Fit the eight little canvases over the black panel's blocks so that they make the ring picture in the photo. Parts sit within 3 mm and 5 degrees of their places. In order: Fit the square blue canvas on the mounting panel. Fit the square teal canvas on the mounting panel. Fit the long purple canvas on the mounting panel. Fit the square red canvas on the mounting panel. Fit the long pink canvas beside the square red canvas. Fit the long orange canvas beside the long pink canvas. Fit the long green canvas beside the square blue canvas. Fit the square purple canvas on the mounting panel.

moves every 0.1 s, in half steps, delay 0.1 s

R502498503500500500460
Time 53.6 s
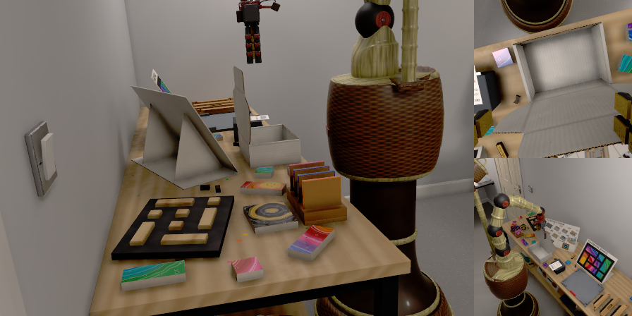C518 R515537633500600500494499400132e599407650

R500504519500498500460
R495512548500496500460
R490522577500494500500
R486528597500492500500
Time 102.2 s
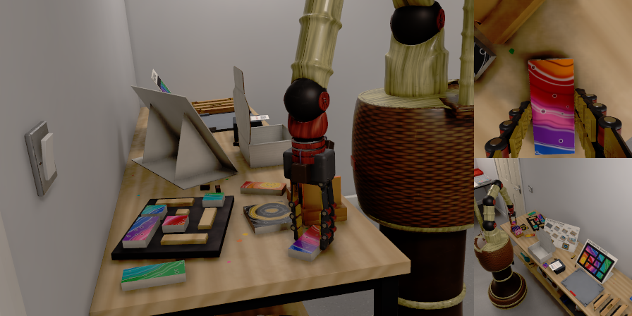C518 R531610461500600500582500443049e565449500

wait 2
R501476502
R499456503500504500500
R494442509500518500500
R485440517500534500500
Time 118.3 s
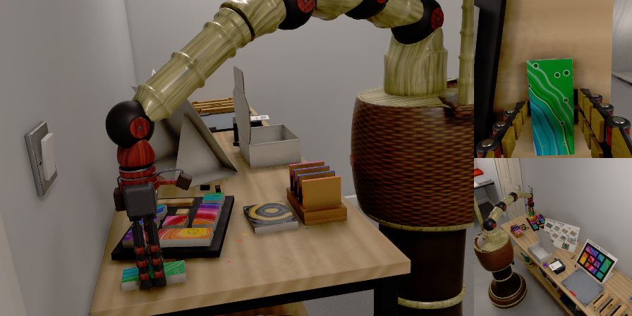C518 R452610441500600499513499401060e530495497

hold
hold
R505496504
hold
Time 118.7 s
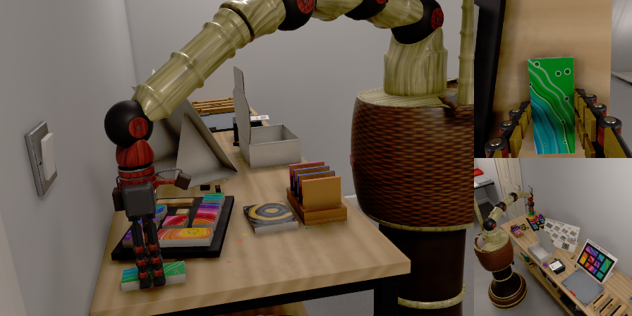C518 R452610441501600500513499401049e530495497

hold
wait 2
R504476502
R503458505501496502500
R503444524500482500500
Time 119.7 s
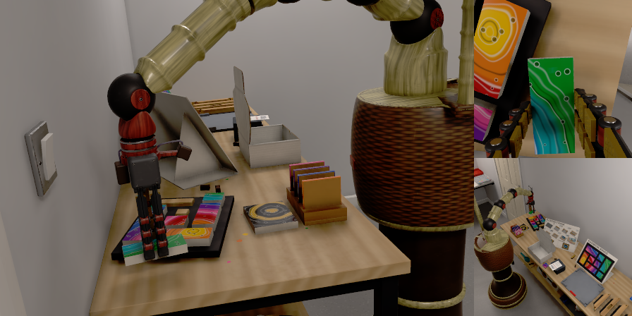C518 R453598448500600499536499407049e531480502

R504456559502436499500
R505458561502436499500
R505458561502436499500
R505460563500436500500
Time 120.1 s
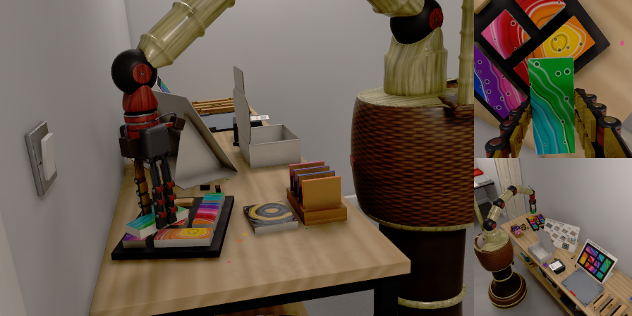C518 R453590459500600500571500430049e533468509

R503462564499436498500
R504466566501436497500
R502470567502436499500
R503476569502436499500
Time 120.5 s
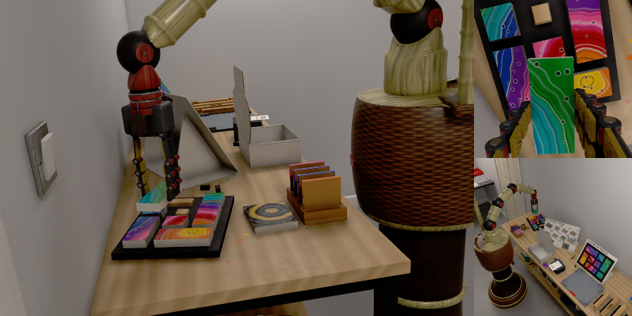C518 R454582475501600500597499478049e535459517

R505480571502436499500
R503488572500436500500
R502494570500436500500
R500502571502436499500
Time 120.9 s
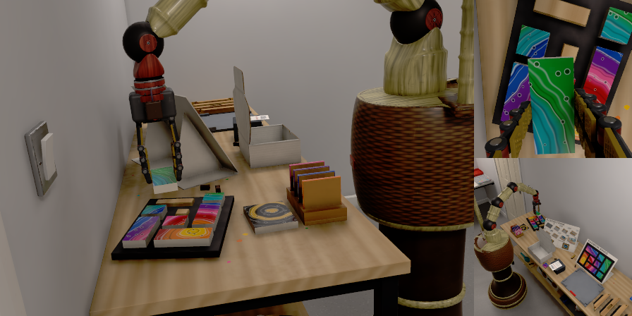C518 R454578490500600500597500526049e536452525

R502510570502436499500
R501518568500436500500
R500522567500436500500
R500530564500436500500
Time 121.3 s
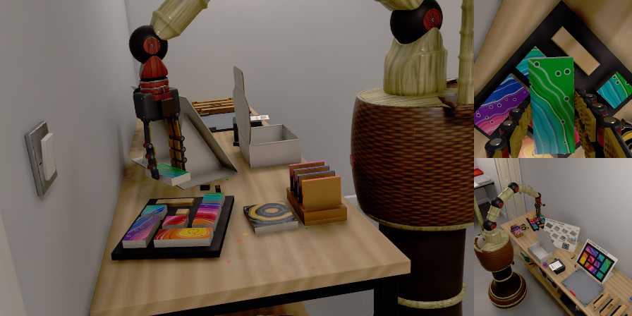C518 R454580503501600501577499564049e535451532

R501534561500436500500
R502540556500436500500
R504544547500440500500
R504544533501458502500
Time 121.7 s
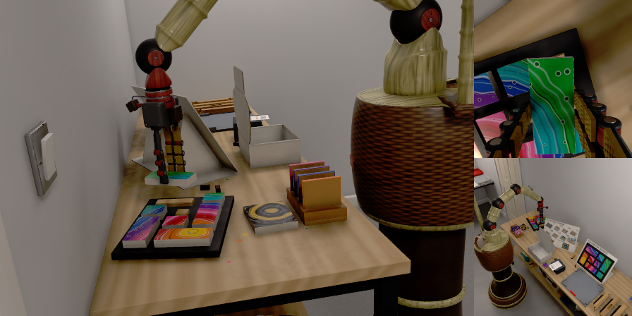C518 R453589518500600501533499594049e532453538

R502536518501476502500
R503520508
hold
hold
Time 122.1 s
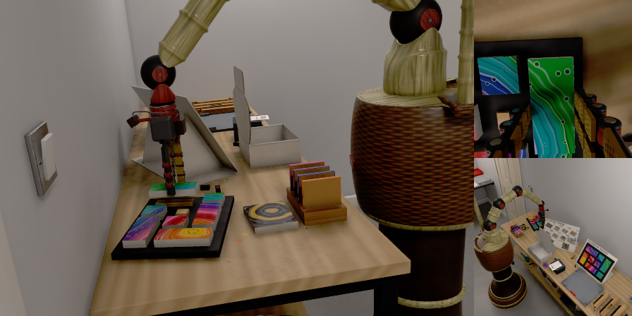C518 R453598522500600501512499599049e530457539

hold
R501504502
R498514501
R498518501
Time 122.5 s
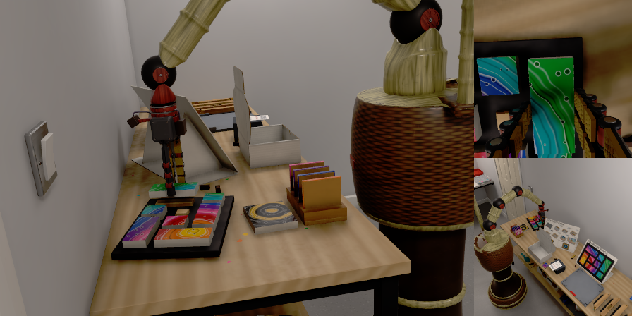C518 R453598522500600501512499599049e530458539

R500516500
R504516502
R504514502
R502512503
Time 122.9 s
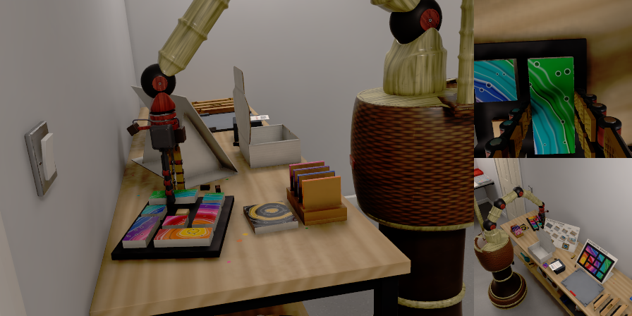C518 R453603522500600501512499599049e528461539

R501510502
R503506501
hold
hold
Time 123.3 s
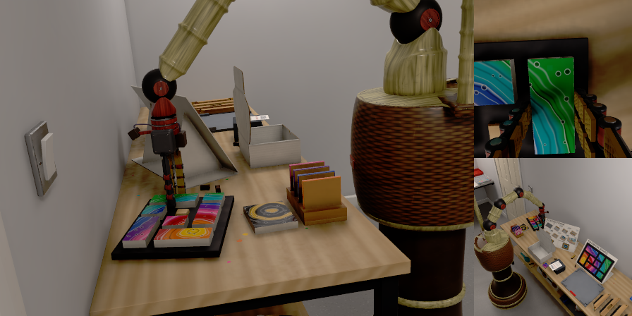C518 R453605522500600501512499599049e527463539

R503498501500500500506
R503498501500498500510
R503496501500498500506
R504496502500500500500
hold
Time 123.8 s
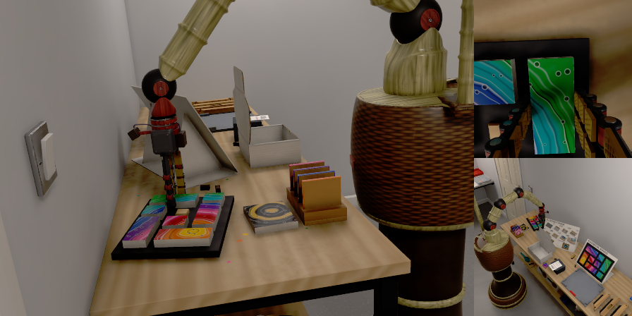C518 R453605522500600501511499599050e527463539

R502492503
R501472502
R505450504500500500517
R526434514500504500500
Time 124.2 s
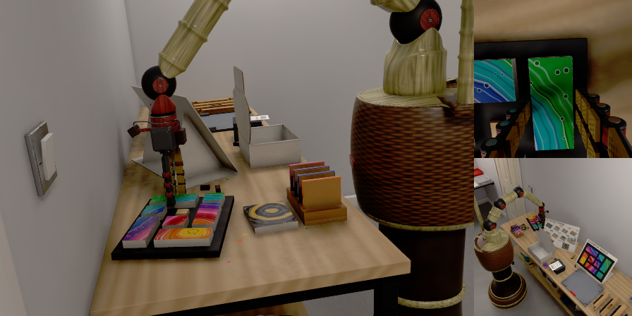C518 R453604522500600501511499599055e528461539

R550430530500510500500
R563426540500516500500
R568424547500518500500
R569428549499518498500
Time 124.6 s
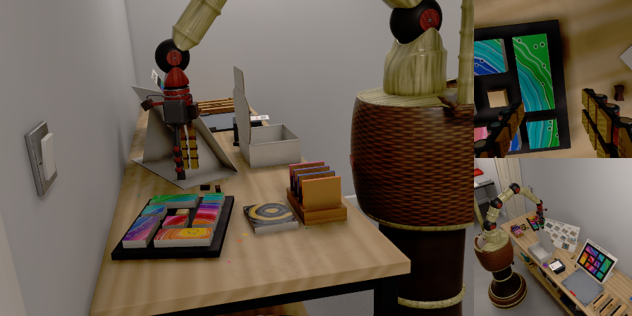C518 R463587528499600501520499598073e537447543

R570430550499520498500
R571432552501520497500
R574432553501518497500
R573436555501518497500
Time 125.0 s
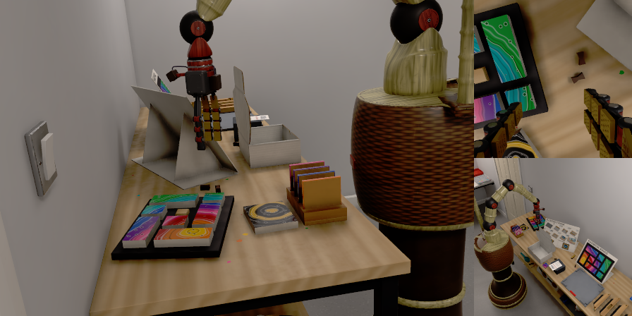C518 R476575538499600500532500595074e552432549

R572438558501520497500
R575444562501520497500
R575448566501520497500
R574454572501520497500
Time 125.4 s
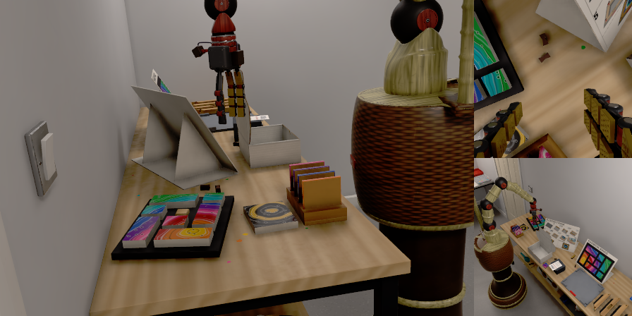C518 R494561551499600500547500588074e569420556

R573462574502518499500
R571472578502518499500
R568480585501520497500
R562488591501520497500
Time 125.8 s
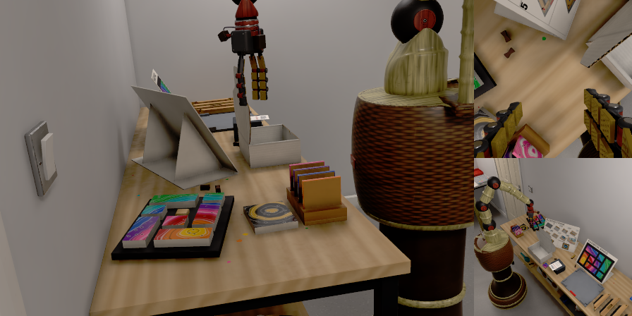C518 R509554567499600500559501581074e585413562

R557498594502520499500
R552506597503520498500
R549512599502518496500
R540516600502518499500
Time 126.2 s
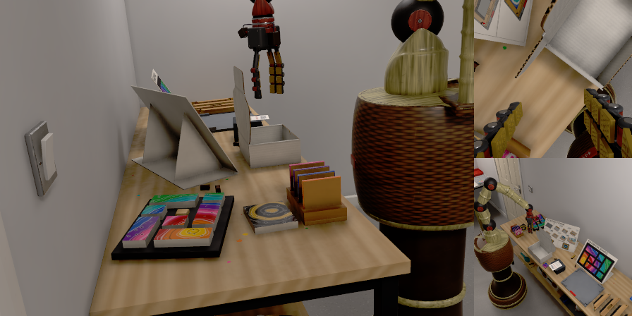C518 R521554587499600500570500572074e593411567

R534520602502520499500
R526522604503520498500
R520524606503520498500
R515526606502520499500
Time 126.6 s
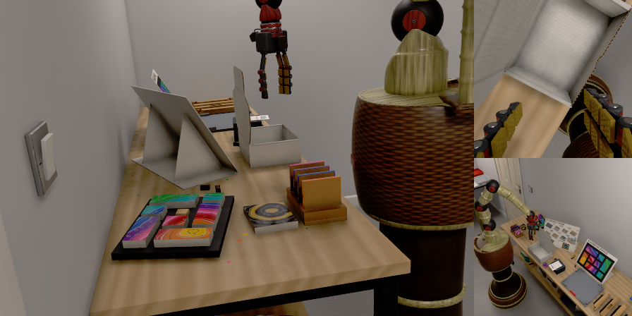C518 R527559609500600499579500561074e591413574

R513528606503520501500
R509530603504518500500
R506532603504518500500
R503536602502520499500
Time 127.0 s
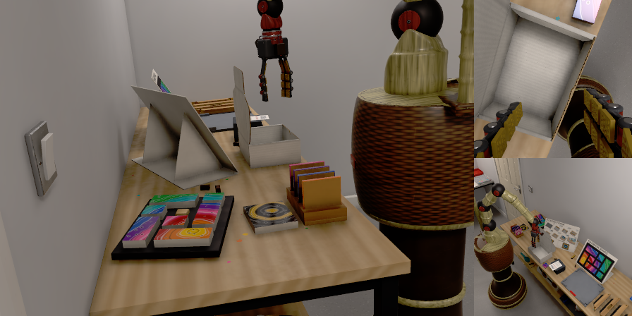C518 R530566632500600499587500549074e585417587

R502540600502520499500
R498544598503520501500
R498550594503520501500
R498560587503520501500
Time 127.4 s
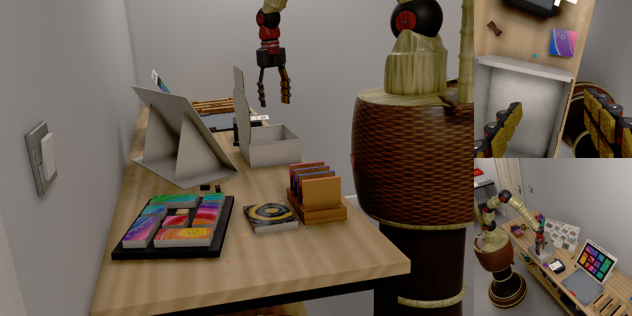C518 R529575653500600499593500536074e578426602

R497568578504518500500
R495572560504516500500
R497570540503516501500
R500560522
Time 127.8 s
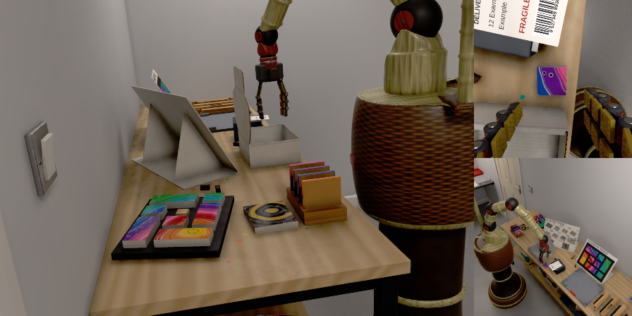C518 R528590669501600499597499523074e572439617

R501544509504506502500
R501522502
R502504499
hold
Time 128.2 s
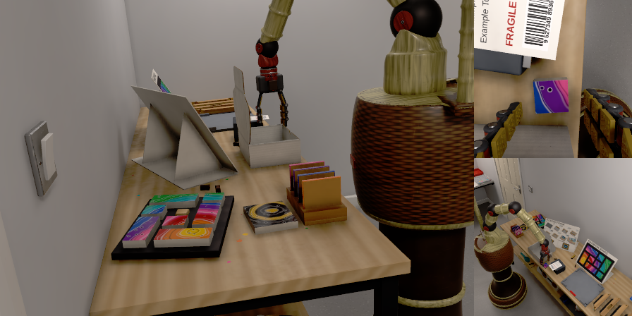C518 R528599671500600500598500519074e569446622

hold
hold
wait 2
R502498496
hold
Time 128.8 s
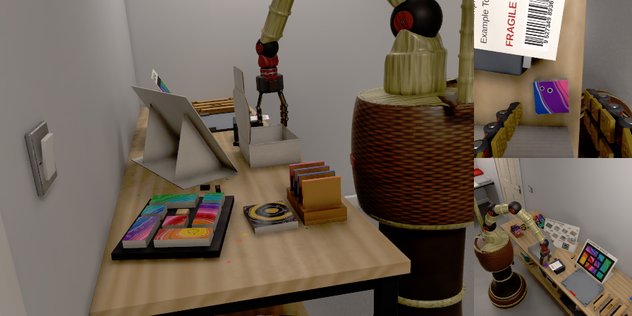C518 R528599671500600500598500519074e569446622

R501496497
hold
hold
R502520499500498500500
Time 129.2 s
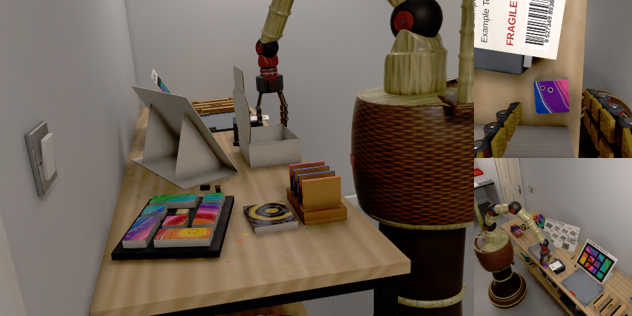C518 R528599671500600500598500519074e569446622

R500542500
R499546498
R497532499500500500486
R501520497
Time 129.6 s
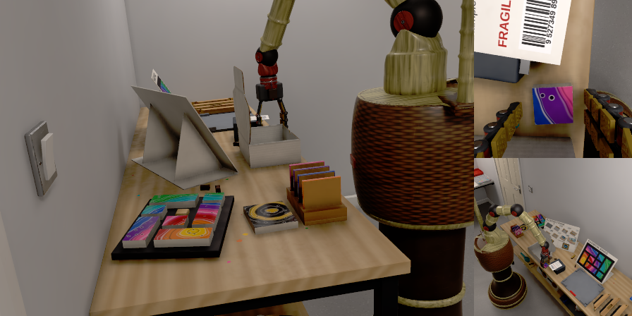C518 R528606671501600500598499520074e566451625

R505512497
R503502498
hold
R502496499501500502478
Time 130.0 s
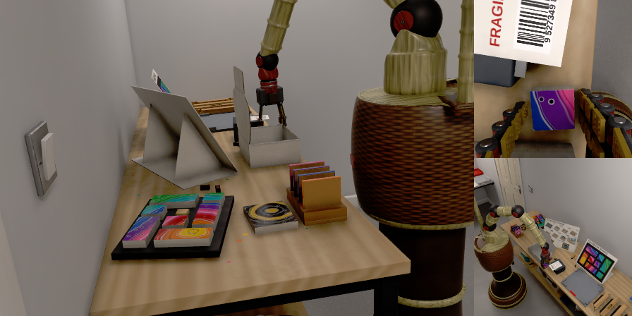C518 R528610671501600500598499520060e565454626

hold
R501496497500500500500
hold
R502496499
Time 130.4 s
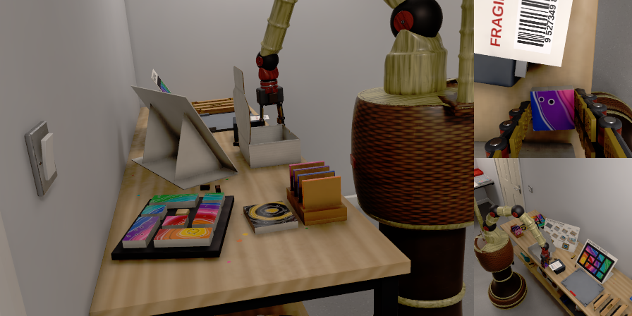C518 R528610671500600500598500520049e566454626

hold
hold
hold
R501476497
R502454496
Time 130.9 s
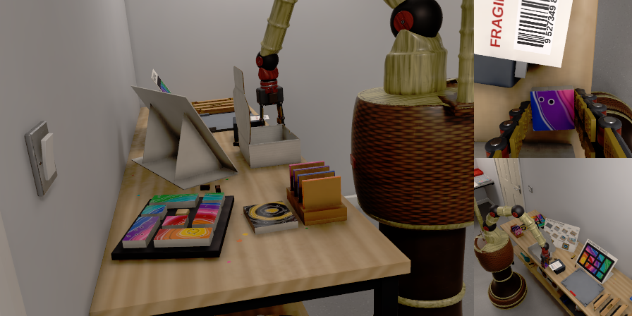C518 R528610671500600500598500520049e565454626

R502428496500508500500
R504410491500514500500
R501396483500520500500
R500394474499524498500
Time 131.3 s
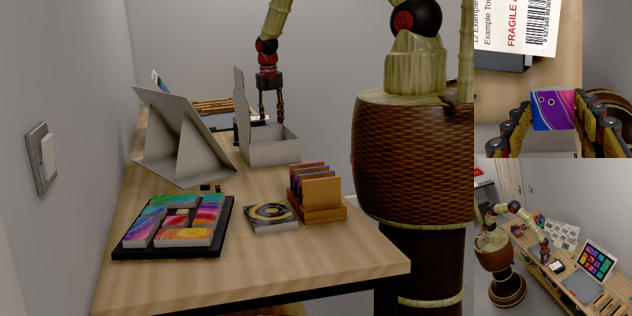C518 R528594670500600501599500513049e570444620

R498398459499526498500
R497408443499528498500
R498422426499528498500
R498434411497526499500
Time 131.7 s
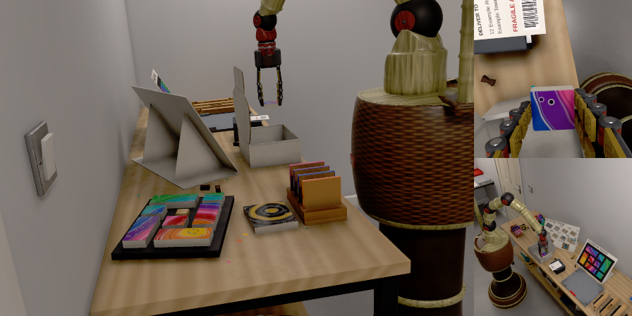C518 R527573660500600501600500493049e576430608

R499452401498526501500
R497468395498528501500
R497480391497528499500
R497488391497526499500
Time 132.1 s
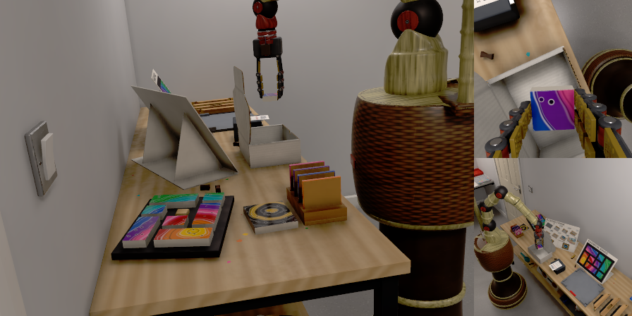C518 R526564639500600501596500473049e582420593

R499492390497526499500
R500494388497528499500
R500494388498528501500
R500492388498526501500
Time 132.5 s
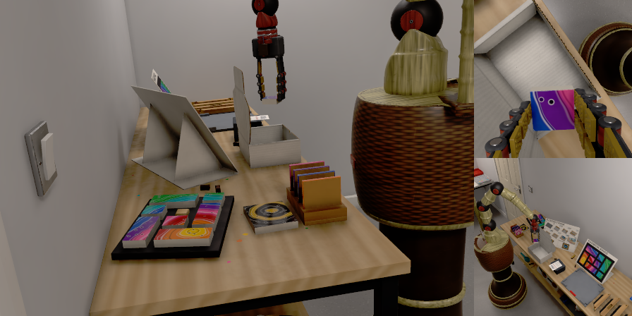C518 R525563615501600501589500454049e585416581

R498490388497526499500
R496490389497526499500
R491494389497528499500
R485496391498528501500
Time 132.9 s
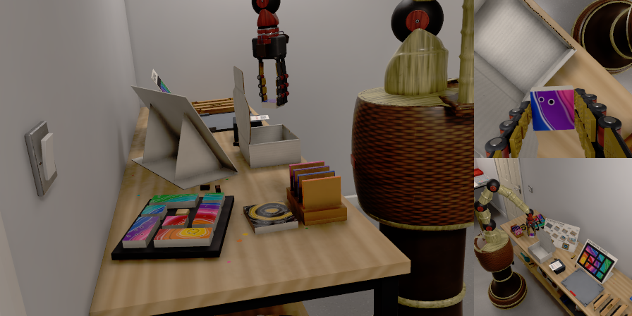C518 R524561591501600501578500437049e589413571

R477500394497526502500
R471504395496526500500
R463510400496528500500
R455516403497528499500
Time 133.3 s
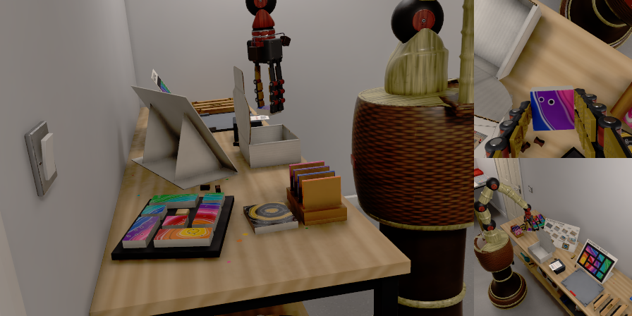C518 R518562568501600501563500423049e587414563

R448522407498526501500
R444528412497526502500
R440532417497528502500
R436534422497528502500
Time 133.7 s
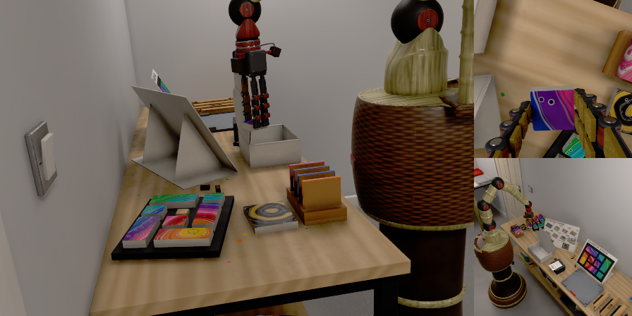C518 R506567549501600501546500411049e576418556

R434536426497526502500
R432538427498526501500
R431540428498526501500
R430540431498528504500
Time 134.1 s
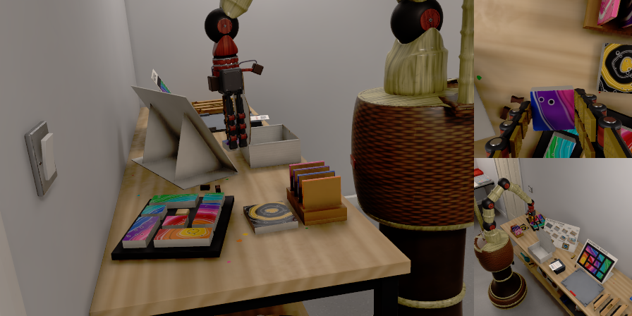C518 R492576532502600501528500404049e561427548

R429542434498528504500
R429544434499526503500
R428546435498526501500
R429546436498526504500
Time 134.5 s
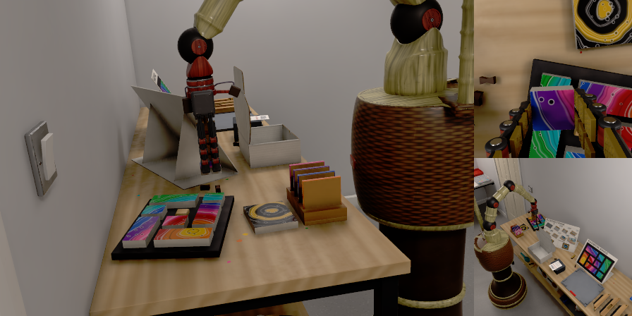C518 R476585518501600500508500400049e547439540

R434544445498526504500
R443540451498522504500
R458532463498514501500
R471524476499508503500
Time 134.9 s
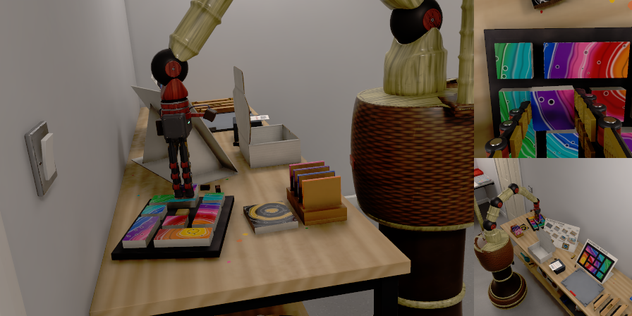C518 R463594507501600500492500400049e536453532

R485512488
R499502498498500501500
hold
hold
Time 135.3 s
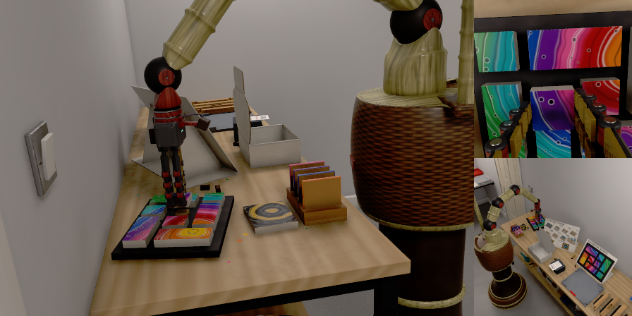C518 R459597504500600499488499401049e533458530

hold
hold
hold
hold
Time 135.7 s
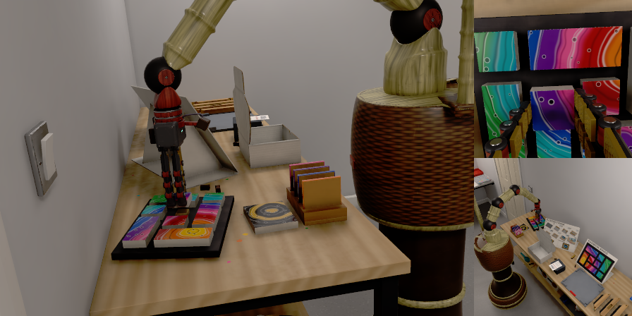C518 R459598504501600499488499401049e533458530

R502496503
Re488502496
hold
hold
R504508502
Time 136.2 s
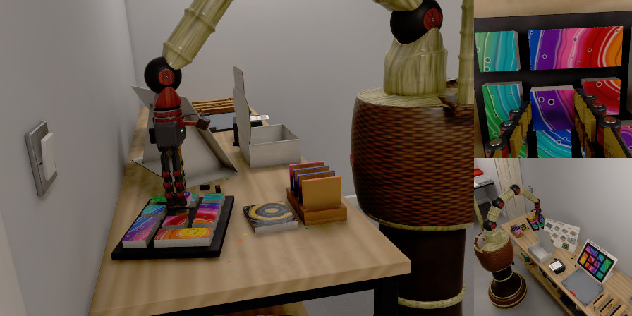C518 R459598504500600499488499401049e533457530

R507516503
R507520503
R501516502
R501514502
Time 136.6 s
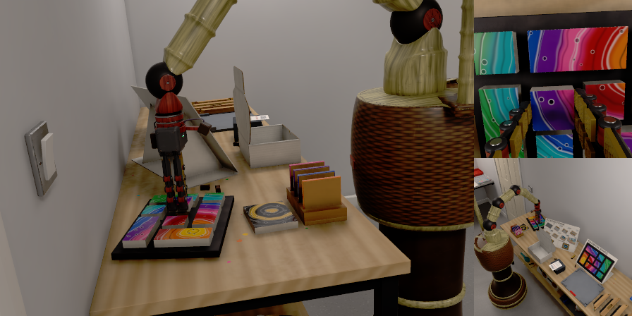C518 R459601504501600499488499401049e532459530

R501514502
R504514502
R504516502
hold
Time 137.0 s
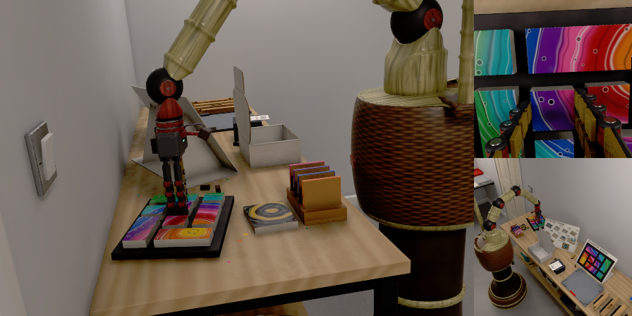C518 R459604504500600499488499401049e531461530

hold
hold
R503498501
R503498501498500501506
